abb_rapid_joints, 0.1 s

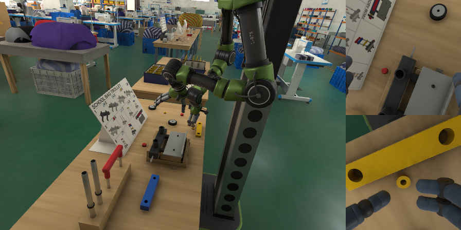R joints -60 -24 90 -8 -102 -12, 152 -124 28, 1 5 -100, 30 95 5, 29, tips 0 -24 130, 12 23 130, -12 22 131. L joints -17 -30 127 31 -106 29, 279 74 233, 36 -32 -88, -92 -28 -28, 126, tips 0 75 146, 12 -74 147, -12 -74 147. Torso joints 766. Base. Camera 137 957 685, 12 -87 -49, -98 -18 7
T_ROB_R: MoveAbsJ [-59.6,-24.0,89.6,-8.0,-102.0,-12.2], vmax, fine, tool0;
T_ROB_R: g_MoveTo 29.2;
T_ROB_R: Set_thumb [0.0,-23.7,129.9];
T_ROB_R: Set_index [11.5,22.6,130.4];
T_ROB_R: Set_middle [-11.5,22.4,130.6];
T_ROB_L: MoveAbsJ [-16.8,-29.9,126.8,31.3,-106.0,28.5], vmax, fine, tool0;
T_ROB_L: g_MoveTo 126.1;
T_ROB_L: Set_thumb [0.0,75.3,145.8];
T_ROB_L: Set_index [11.5,-73.6,146.6];
T_ROB_L: Set_middle [-11.5,-73.9,146.5];
Set_torso [766.5];
Set_base [0.0,0.0,0.0];

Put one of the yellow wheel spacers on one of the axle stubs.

T_ROB_R: MoveAbsJ [-62.8,-23.3,87.2,-9.9,-100.6,-14.5], vmax, fine, tool0;
T_ROB_R: g_MoveTo 29.1;
T_ROB_R: Set_thumb [0.0,-23.8,130.0];
T_ROB_R: Set_index [11.5,22.7,130.3];
T_ROB_R: Set_middle [-11.5,22.4,130.2];
T_ROB_L: Set_index [11.5,-74.0,146.5];
T_ROB_L: Set_middle [-11.5,-74.3,146.4];
